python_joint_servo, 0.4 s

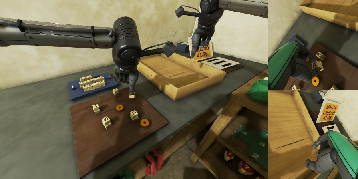R joints 135 21 -110 41 87 -73 43, 792 -257 162, -1 -2 -100, 92 -40 0, 20, tips 16 22 124, 15 71 126, 7 43 74, -10 41 66, -22 39 60. L joints 142 28 -106 104 79 -79 87, 589 36 89, -1 1 -100, -98 -18 1, 6, tips 15 -31 124, 17 -60 126, 6 -44 64, -10 -41 57, -22 -41 51. Torso joints 78. Base. Head 3 14. Camera 262 5 327, 81 5 -59, 5 -100 -2
right.servo_j([2.364, 0.363, -1.913, 0.708, 1.519, -1.272, 0.747])
right.gripper.move(0.020)
right.move_thumb(0.016, 0.022, 0.124)
right.move_index(0.015, 0.071, 0.126)
right.move_middle(0.007, 0.043, 0.074)
right.move_ring(-0.010, 0.041, 0.066)
right.move_little(-0.022, 0.039, 0.060)
left.servo_j([2.475, 0.481, -1.855, 1.820, 1.372, -1.386, 1.526])
left.gripper.move(0.006)
left.move_thumb(0.015, -0.031, 0.124)
left.move_index(0.017, -0.060, 0.126)
left.move_middle(0.006, -0.044, 0.064)
left.move_ring(-0.010, -0.041, 0.057)
left.move_little(-0.022, -0.041, 0.051)
torso.move(0.078)
base.move(0.000, 0.000, 0.000)
head.move(0.050, 0.248)

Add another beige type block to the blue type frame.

right.servo_j([2.369, 0.364, -1.912, 0.710, 1.519, -1.275, 0.746])
right.move_little(-0.021, 0.039, 0.060)
left.servo_j([2.455, 0.556, -1.928, 1.606, 1.362, -1.340, 1.385])
left.gripper.move(0.000)
left.move_thumb(0.018, -0.050, 0.117)
left.move_index(0.019, -0.040, 0.118)
left.move_middle(0.006, -0.045, 0.063)
left.move_ring(-0.010, -0.043, 0.056)
left.move_little(-0.021, -0.040, 0.051)
torso.move(0.077)
head.move(0.049, 0.248)
